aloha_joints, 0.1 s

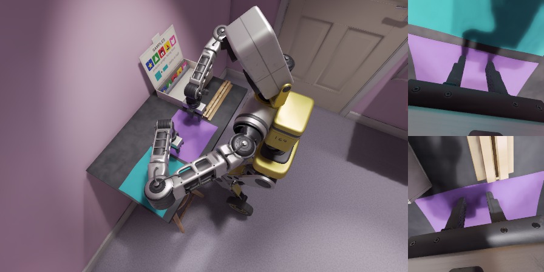R joints 100 7 -108 102 -83 71 4, 354 34 28, 0 0 -100, -100 3 0, 37. L joints 100 62 -112 123 87 -77 -31, 359 243 28, 0 0 -100, 100 -3 0, 38. Torso joints 329. Base. Camera -10 542 933, 26 -41 -87, -88 -47 -4
[1.754, 1.088, -1.952, 2.153, 1.524, -1.341, -0.544, 0.34, 1.743, 0.123, -1.893, 1.777, -1.455, 1.247, 0.065, 0.34, 0.329, 0.000, 0.000, 0.000]

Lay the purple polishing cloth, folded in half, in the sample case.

[1.721, 1.082, -1.967, 2.145, 1.487, -1.310, -0.537, 0.34, 1.731, 0.111, -1.928, 1.770, -1.472, 1.212, 0.069, 0.34, 0.328, 0.000, 0.000, 0.000]
